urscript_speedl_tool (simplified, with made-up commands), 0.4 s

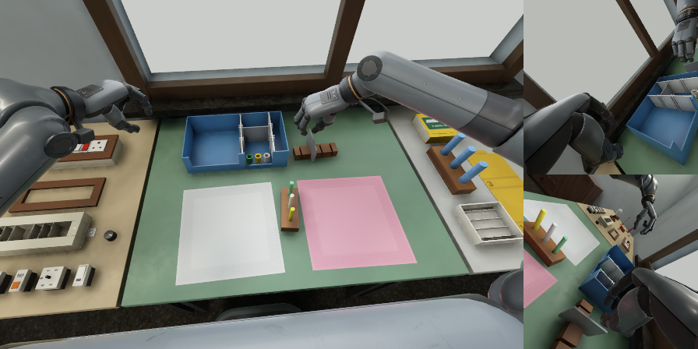R 135 475 478, -9 97 21, -99 -7 -7, 13, tips 17 32 124, 25 61 125, 6 61 125, -13 40 67. L -284 380 418, 13 94 31, -36 33 -87, 30, tips 17 -23 124, 26 -70 125, 6 -70 124, -13 -41 67. Base. Camera 1362, 0 83 56, 100 0 0

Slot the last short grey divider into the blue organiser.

right: speedl(in_tool([0.009, -0.026, 0.002, 0.01, 0.04, -0.26]), a=5)
right: rq_move(220)
right: set_thumb([0.000, 0.000, 0.000])
right: set_index([0.000, 0.000, 0.000])
right: set_middle([0.000, 0.000, 0.000])
right: set_ring([0.000, 0.000, 0.000])
left: speedl(in_tool([0.000, 0.000, 0.000, 0.00, 0.00, 0.00]), a=5)
left: rq_move(175)
left: set_thumb([0.000, 0.000, 0.000])
left: set_index([0.000, 0.000, 0.000])
left: set_middle([0.000, 0.000, 0.000])
left: set_ring([0.000, 0.000, 0.000])
set_base([0.000, 0.000, 0.000])
